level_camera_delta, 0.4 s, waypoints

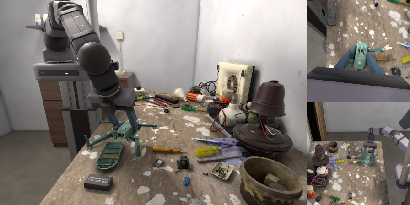R -100 249 512, 12 86 50, 97 1 -25, 61. Camera 1095, 0 30 95, 100 0 0

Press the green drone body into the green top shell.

R468500485501467499491
